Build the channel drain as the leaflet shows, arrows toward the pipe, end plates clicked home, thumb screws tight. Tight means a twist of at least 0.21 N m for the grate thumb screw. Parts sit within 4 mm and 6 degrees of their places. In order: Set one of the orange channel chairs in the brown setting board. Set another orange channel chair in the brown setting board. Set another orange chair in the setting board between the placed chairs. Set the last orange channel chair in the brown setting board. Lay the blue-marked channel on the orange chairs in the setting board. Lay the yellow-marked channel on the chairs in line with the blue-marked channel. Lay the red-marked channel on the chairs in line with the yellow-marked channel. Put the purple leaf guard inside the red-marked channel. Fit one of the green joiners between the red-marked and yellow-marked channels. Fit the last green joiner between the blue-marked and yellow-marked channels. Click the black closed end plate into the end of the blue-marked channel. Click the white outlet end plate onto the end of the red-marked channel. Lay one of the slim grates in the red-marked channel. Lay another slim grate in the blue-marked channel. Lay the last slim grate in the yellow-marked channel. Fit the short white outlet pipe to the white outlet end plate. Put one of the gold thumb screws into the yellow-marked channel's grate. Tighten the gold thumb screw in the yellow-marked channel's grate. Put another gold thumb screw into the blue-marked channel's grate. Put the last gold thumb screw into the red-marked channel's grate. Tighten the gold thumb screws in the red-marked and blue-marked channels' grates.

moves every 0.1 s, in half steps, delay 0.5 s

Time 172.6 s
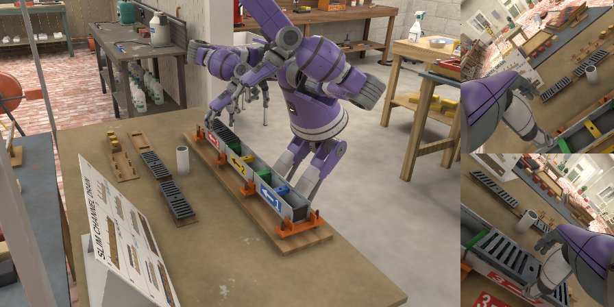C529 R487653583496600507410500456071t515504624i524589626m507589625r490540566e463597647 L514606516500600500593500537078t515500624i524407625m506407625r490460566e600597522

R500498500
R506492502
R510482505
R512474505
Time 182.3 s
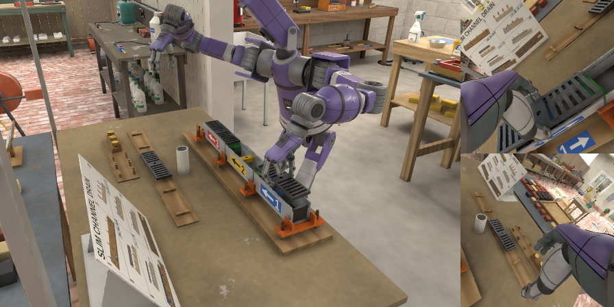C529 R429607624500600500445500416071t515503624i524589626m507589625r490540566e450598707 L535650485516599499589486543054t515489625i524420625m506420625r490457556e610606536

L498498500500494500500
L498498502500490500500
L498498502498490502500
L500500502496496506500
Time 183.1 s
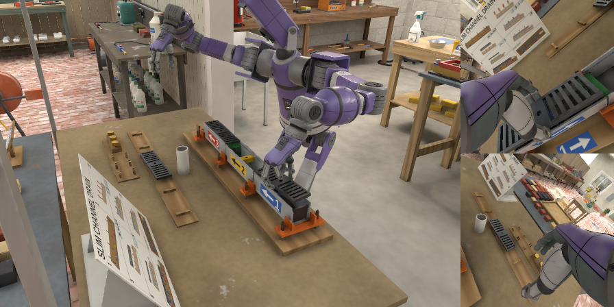C529 R429607624500600500445500416071t515503624i524589626m507589625r490540566e450598707 L535653484517599497587487547054t515489625i524420625m507420625r490457556e611607536

L500502498496506502500
L500502500
L500502500500502500500
L500502500500502500500
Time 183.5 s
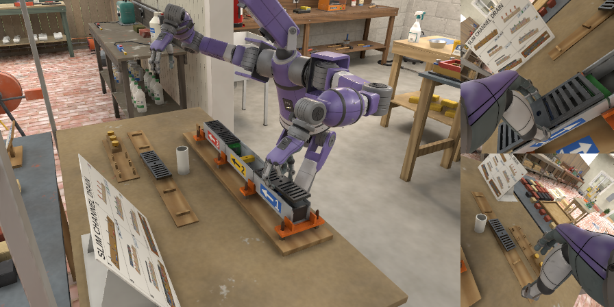C529 R429607624500600500445500416071t515503624i524589626m507589625r490540566e450598707 L535653484507599492588497548054t515489625i524420625m507420625r490457556e617609538

hold
hold
hold
Lt500490500i500504500m499505499
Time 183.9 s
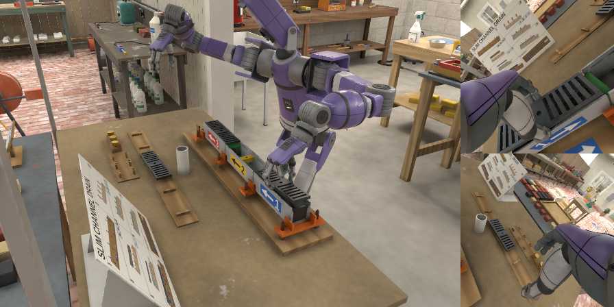C529 R429607624500600500445500416071t515503624i524589626m507589625r490540566e450598707 L535654484504599489589501545054t515489625i524420625m507420625r490457556e618610538

Lt500497500i500501500m500502500
Lt500501500i500499500m500499500
Lt500501500i500499500
Lt500502500i500498500m500498500
Lt500505500i500493500m500493500r500501503
Lt500506500i500491500m500491500r500502506
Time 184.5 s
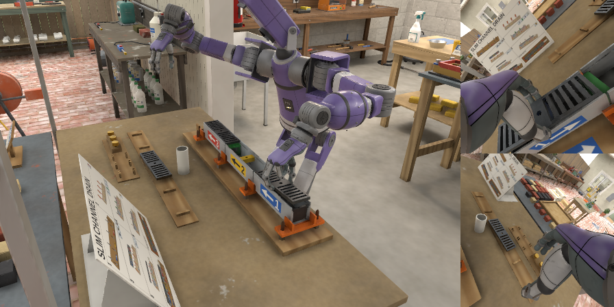C529 R429607624500600500445500416071t515503624i524589626m507589625r490540566e450598707 L535654484504599489590501544055t515490625i524420625m506420626r490457556e618610538

Lt500504500r500503507
Lr500501506
Lr500500504
Lr500500503
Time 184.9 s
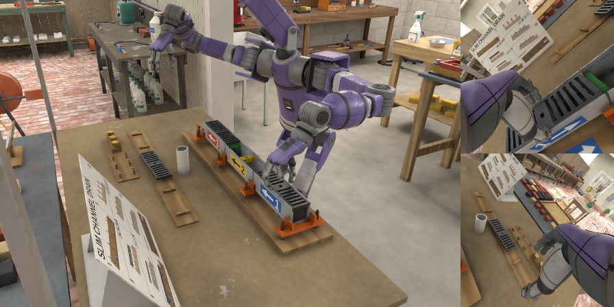C529 R429607624500600500445500416071t515503624i524589626m507589625r490540566e450598707 L535654484504599489590501544060t515492625i524417625m506417626r490457556e618610538

hold
L502498500e498492498
L502492500
L500486500
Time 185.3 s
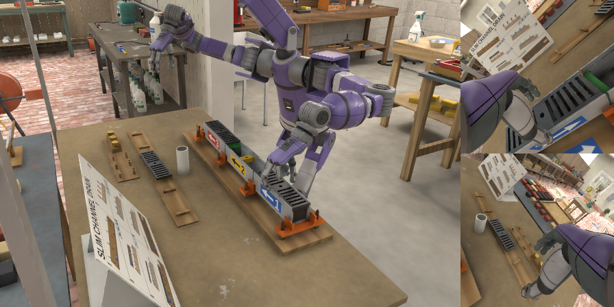C529 R429607624500600500445500416071t515503624i524589626m507589625r490540566e450598707 L535654484504599489590501544071t515496625i524410625m506410626r490459564e618610538

L500482500
L500480500
L500486500
hold
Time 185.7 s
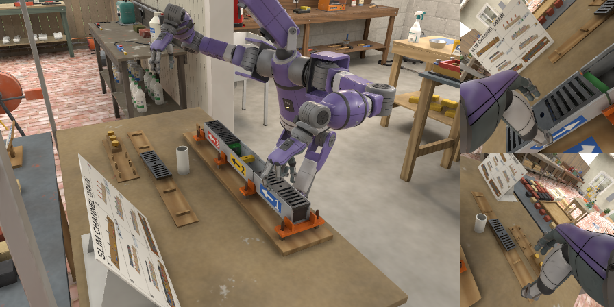C529 R429607624500600500445500416071t515503624i524589626m507589625r490540566e450598707 L536653484504599489590501544071t515496625i524410625m506410626r490460566e618609538

hold
L500500500
R500502496 L500496502
R499514482500502500500 L500478504502498500500
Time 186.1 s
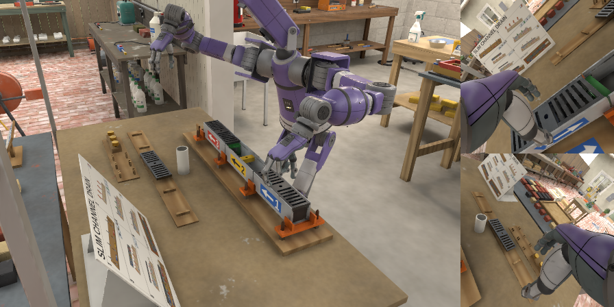C529 R429607624500600500445500416071t515503624i524589626m507589625r490540566e450598707 L536650484504599489590501544071t515496625i524410625m506410626r490460566e618608538

R498532462500504500500 L505456510502496502500
R496554434500508500500 L512430533504492502500
R494568412500510500500 L520412555506488504500
R496576402500514500500 L524404569508486503500
R495580398500518500500 L527404578508484503500e529474516
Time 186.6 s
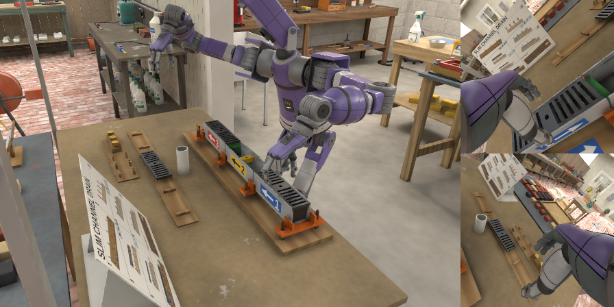C529 R429608623500600500445500417071t515503624i524589626m507589625r490540566e450598707 L536648485504599490590500545071t515496625i524410625m506410626r490460566e618607538

R493580396498520502500e485506415 L527404582508486503500e527474516
R493578396498520502500e490508408 L527408580508488503500e519476513
R493580396498520500500e494516400 L525418571506492502500
R493580398498522500500e501520396 L519436553504494500500
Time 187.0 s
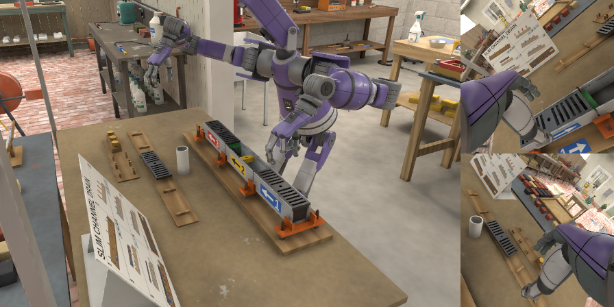C529 R428621606501600501439501421071t515503624i524590626m507589625r490540566e446599695 L539631495502600494586501551071t515496625i524410625m506410626r490460566e623604541

R493582396498524502500 L510462531
R494580400498526502500 L503488512
R496582410500524502500
R497576424500522502500
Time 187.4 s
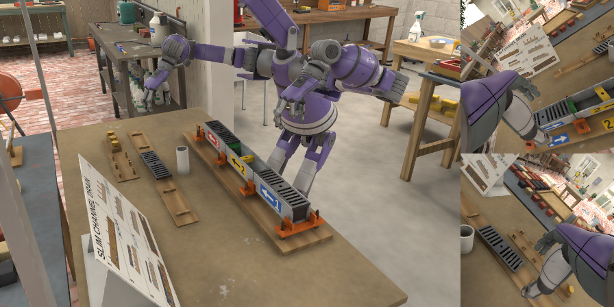C529 R427638584501600501428501431071t515503624i524590626m507589625r490540566e444601675 L545611512500600498581501559071t515496625i524410625m506410626r490460566e628599544

R497560452498516502500
R497538480498510502500
R498518494
R500506498
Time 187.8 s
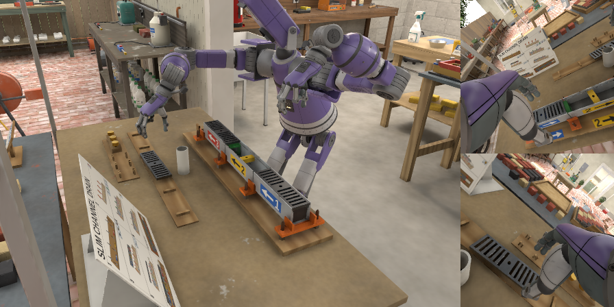C529 R426655563501600501417501444071t515503624i524590626m507589625r490540566e448608652 L546607516500600499580500560071t515496625i524410625m506410626r490460566e628597544

hold
hold
hold
hold
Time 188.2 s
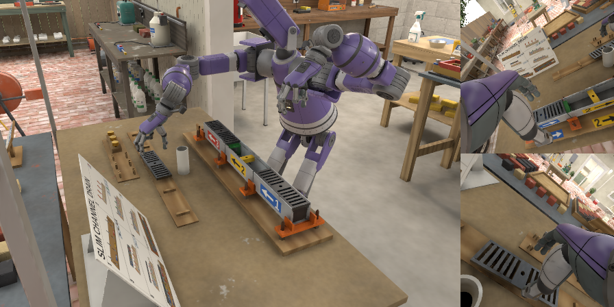C529 R425665556500600500413500452071t515503624i524590626m507589625r490540566e451613644 L546607516500600499580500560071t515496625i524410625m506410626r490460566e628597544

L498498500
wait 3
R500518500
R498538500e502512496
R498548500
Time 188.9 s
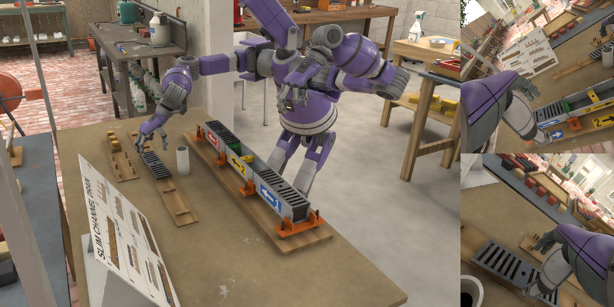C529 R425665556500600500413500452071t515503624i524590626m507589625r490540566e451613644 L546606516500600499580500560071t515496625i524410625m506410626r490460566e627597544

R500544498
R500538500
R500528500
R500518500
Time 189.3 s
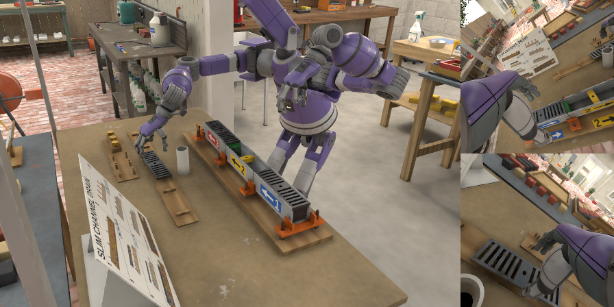C529 R425669556500600500413500452071t515503624i524590626m507589625r490540566e451614644 L546606516500600499580500560071t515496625i524410625m506410626r490460566e627597544

R500512500
hold
hold
hold
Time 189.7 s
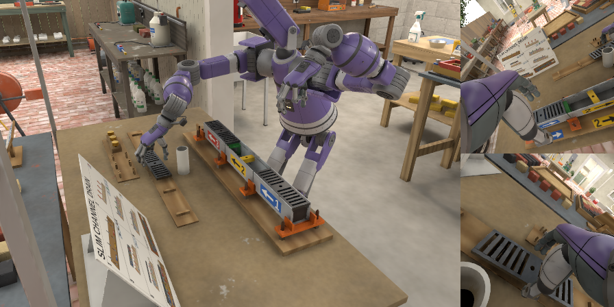C529 R425677556500600500412500452071t515503624i524590626m507589625r490540566e452618643 L546606516500600499580500560071t515496625i524410625m506410626r490460566e628597544

R500500500500500498500t500505500i500496500m500495500
hold
Ri500496500m500495500
Rt500504500i500495500m500495500
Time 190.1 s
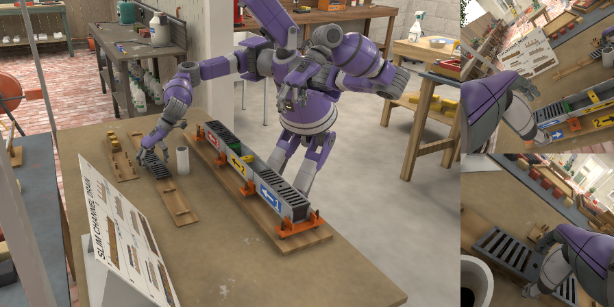C529 R425679556500600500413500452071t515503624i524590626m507589625r490540566e452619643 L546606516500600499580500560071t515496625i524410625m506410626r490460566e628597544

Rt500504500i500495500m500495500
Rt499504500i500495500m500495500
Rt499499500i500495500m500501500
Rt500501500i500499500m500499500
Rt500506500i500499500m500498500r500500499
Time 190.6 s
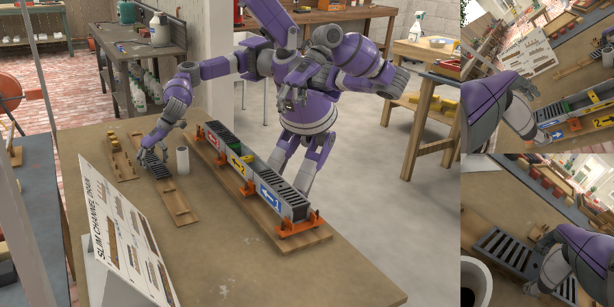C529 R425679556501600500413501452062t515508625i524585626m507584625r490540566e452619643 L546606516500600499580500560071t515496625i524410625m506410626r490460566e628597544

Rt501512499i499497499m500495499r500500497
Rt501513499i499495499m500495499
Rm499494499r500500497
R500488498t501512499i500493500m499493499r500500497
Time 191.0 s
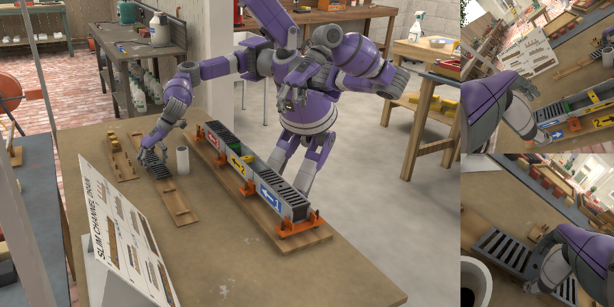C529 R425679556501600500413501452057t515509625i524580626m507582625r490540566e452619643 L546606516500600499580500560071t515496625i524410625m506410626r490460566e628597544

R500466500
R504434498m500493499r500500497
R510402497e496448502
R522382495502500500500t500512499r500501497e502436496
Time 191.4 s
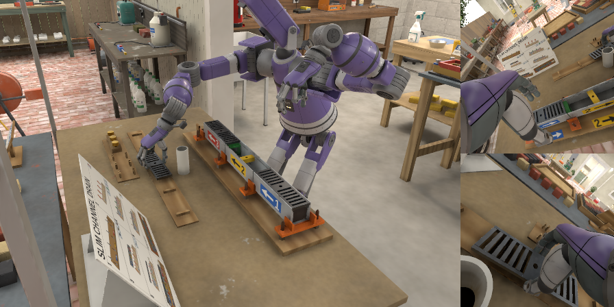C529 R425679556501600500413501452054t515511624i524581625m507581625r490540563e452619643 L545606516500600499580500560071t515496625i524410625m506410626r490460566e628597544

R532382492e509436485 L502500500
R547384485502500498500
R563394484504500498500r500501499
R575404481506502498500
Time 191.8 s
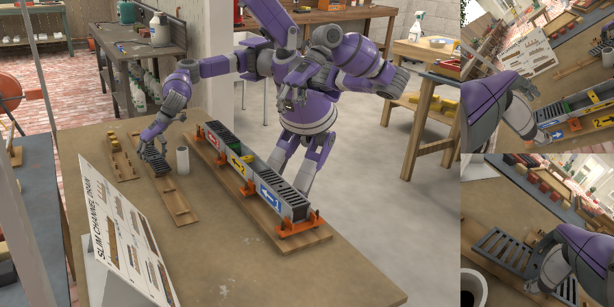C529 R426666555501600500413500452054t516511624i524580626m506580625r490540559e451613643 L545606516500600499580500560071t515496625i524410625m506410626r490460566e627597544

R587414476506502498500
R596430472r500501499e541454457
R606442471504500498500e547458455
R612456471506502498500e557464446
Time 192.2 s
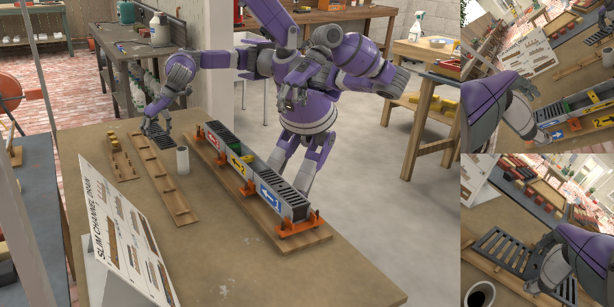C529 R436642553501600502412502452054t515511624i524580626m506580625r490541557e454600640 L546606516500600499580500560071t515496625i524410625m506410626r490460566e628597544

R614470469506502496500
R618486466506500496500
R618500466506500498500e571486445
R618516468506502498500e575484451
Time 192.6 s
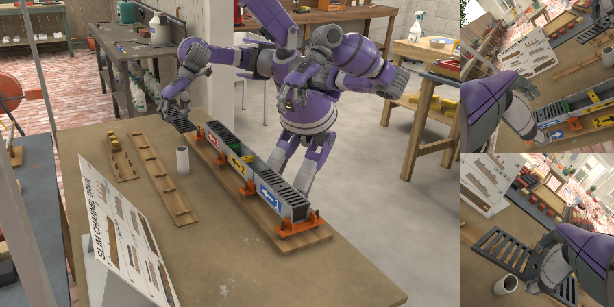C529 R456626548503600505412505453054t515511624i524580626m506580625r490543556e463590631 L546607516500600499580500560071t515496625i524410625m506410626r490460566e628597544

R612532471506502498500e573498453
R604552471504502496500e567518454
R593572474504500496500
R571582481504500498500
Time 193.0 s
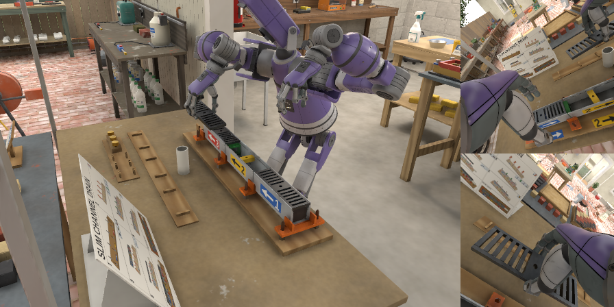C529 R482622541505599509412509454054t515511624i524580626m506580625r490543556e477586619 L546606516500600499580500560071t515496625i524410625m506410626r490460566e627597544

R547586487
R526574492
R508550497500500498500
R500526500
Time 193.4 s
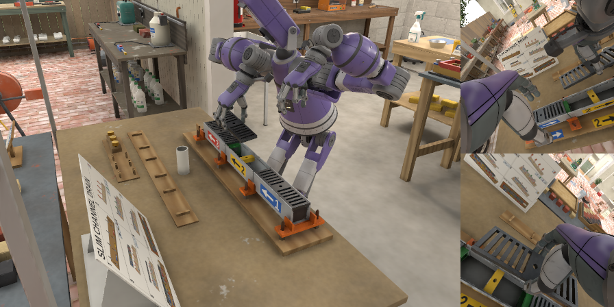C529 R505633536507599513411513455054t515511624i524580626m506580625r490543556e491589609 L546607516500600499580500560071t515496625i524410625m506410626r490460566e627597544

R500508500
hold
hold
hold
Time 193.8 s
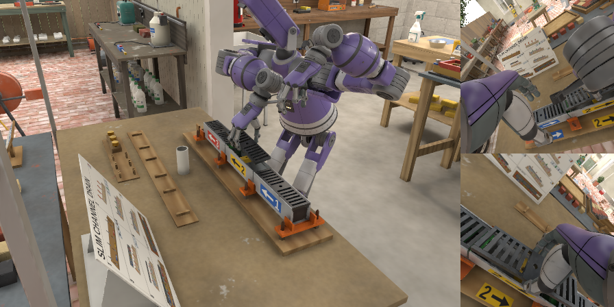C529 R511649534508599514411514456054t515511624i524580626m506580625r490543556e495598606 L546606516500600499580500560071t515496625i524410625m506410626r490460566e627597544

R498504500
R496510498
R496510498500502500500
R498506498
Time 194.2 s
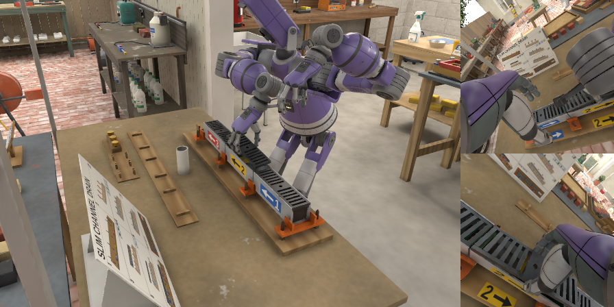C529 R512650534508599514412514456054t515511624i524580626m506580625r490543556e495599605 L546606516500600499580500560071t515496625i524410625m506410626r490460566e627597544

R500502500498504502500
R500500500498506502500
R500498498500508500500
R502498498500508500500
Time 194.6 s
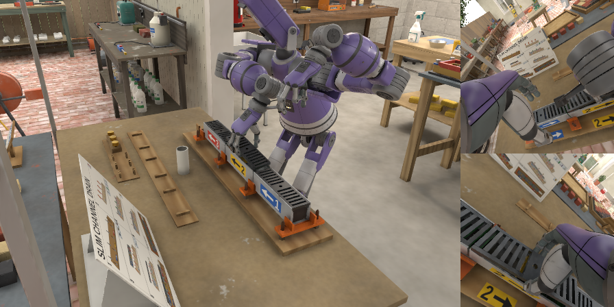C529 R511652533509599514411514456054t515511624i524580626m506580625r490543556e495600605 L546606516500600499580500560071t515496625i524410625m506410626r490460566e627597544

R504500500496506506500
R504502502495500514500
R502504502493498516500
R502504502493496516500e500508500 Le500500500
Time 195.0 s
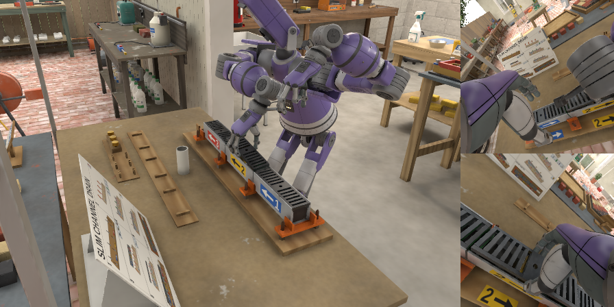C529 R511652533509599513409513460054t515511624i524580626m506580625r490543556e496600605 L546606516500600499580500560071t515496625i524410625m506410626r490460566e627597544

R500504502497494510500
R500504502500494504500e494514500
R500504500
R500502500500498500500
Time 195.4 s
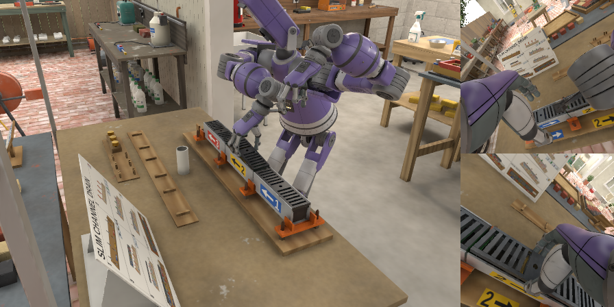C529 R511653533501600509408504460054t514511624i524580626m506580625r490543556e497600605 L546606516500600499580500560071t515496625i524410625m506410626r490460566e627597544

R500500500500498500500
hold
hold
Rt501510499i499495499m500495499
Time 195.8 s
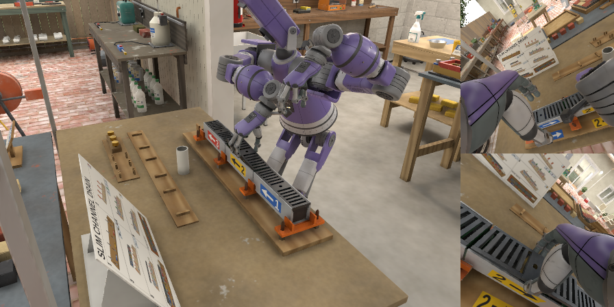C529 R511654533496600508410500457054t515511624i524580626m506580625r490543556e496603604 L546607516500600499580500560071t515496625i524410625m506410626r490460566e627597544

Rt500503500i500498500m500498500
Rt500499500i500501500m500501500
Rt500499500i500502500
Rt500498500i500502500m500502500
Rt500495500i500506500m500506500r500499503
Rt500494500i500508500m500508500r500499505
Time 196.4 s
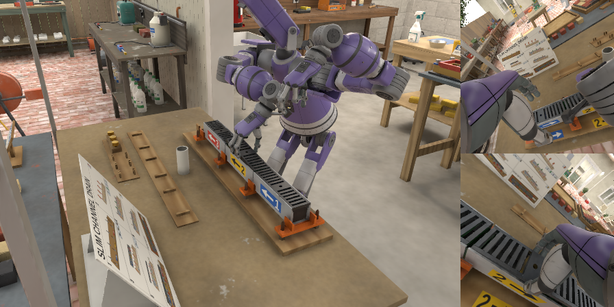C529 R511654533496600508410499456054t515511624i524580625m506580625r490543556e496603605 L546606516500600499580500560071t515496625i524410625m506410626r490460566e627597544

Rm500507500r500499506
Rr500499506
Rr500499505
hold
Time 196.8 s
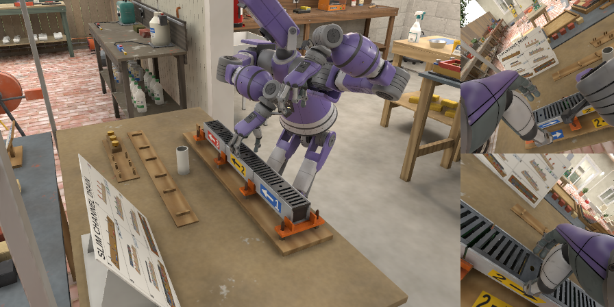C529 R511654533496600508410499456058t515509624i524582626m506582626r490543556e496603605 L546606516500600499580500560071t515496625i524410625m506410626r490460566e627597544

hold
R500498500
R500492500
R500488500
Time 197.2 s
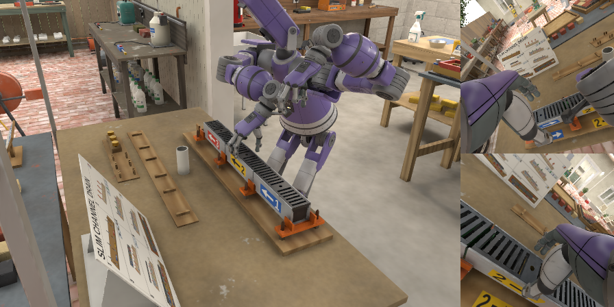C529 R511654533496600508410499456071t515504624i524590626m506590626r490541563e496603605 L546606516500600499580500560071t515496625i524410625m506410626r490460566e627597544

R500482500
R500478500
R500484500
hold
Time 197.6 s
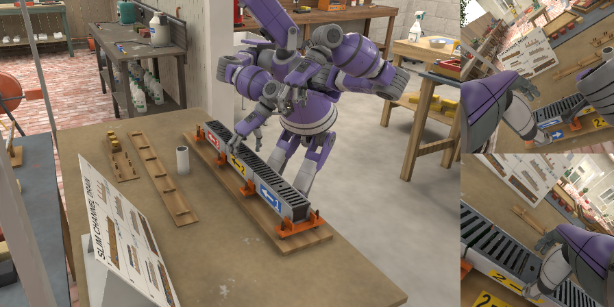C529 R511654533496600508410500456071t515503624i524590625m506590626r490541565e496603605 L546606516500600499580500560071t515496625i524410625m506410626r490460566e627597544

hold
hold
R494480502496498498500t500505500i500495500m500495500
R484458507490494495500
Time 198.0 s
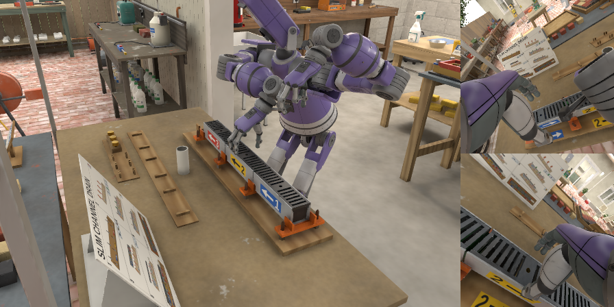C529 R511650533495600508410499456071t515503624i524590625m506590626r490541565e496601605 L546606516500600499580500560071t515496625i524410625m506410626r490460566e627597544

R447446523475488488500t500505500m500495500
R412448540463482478500t500501500i499500500m500499500e352486592
R387462549456480473500t500505500i500498500m500497500e334508627
R379480554456478469500t500501500m500498500e351538648
R379496554458478469500t500502500e376562660
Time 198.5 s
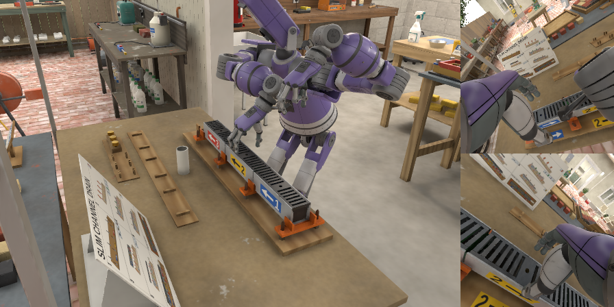C529 R511647534496600506411499455067t515506624i524587626m506588626r490541565e492599607 L546606516500600499580500560071t515496625i524410625m506410626r490460566e627597544

R377506552460478468500t500507500i500496500m500496499r500500499e408572662
R377520550462478464500t500501500i500499500m500500499r500500501e440576652
R377528548462478462500t500499500m500501500e463574643
R387538545466480464500e485564611
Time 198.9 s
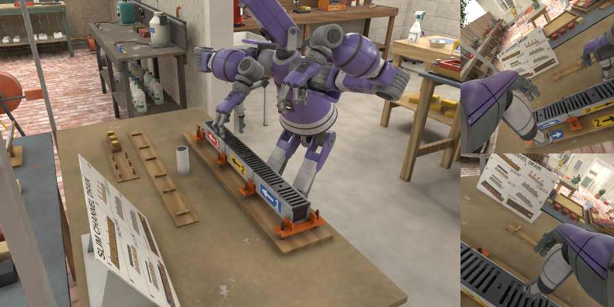C529 R492637541514597479417499444059t515510624i524584625m506584626r490541565e459601631 L545607516500600499580500560071t515496625i524410625m506410626r490460566e627598544

R394548541468482466500i500501500
R404560532470484466500e511582543
R406582528472484466500e527614510 L500502498502500500500
R431592520474484470500e535610482
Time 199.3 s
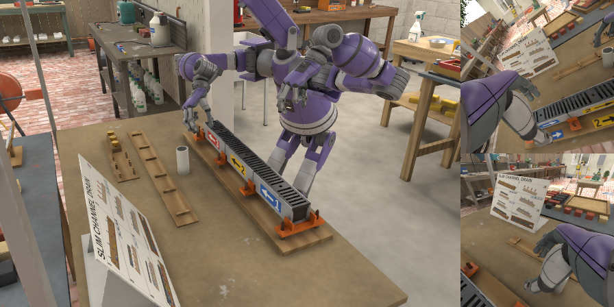C529 R467639551542580457428501430053t515514625i524582626m506582625r490541566e444616664 L546606516500600499580500560071t515496625i524410625m506410626r490460566e627597544

R459604513478488475500e536590466
R488582501487492485500
R504556496494496492500
R508524494498498498500
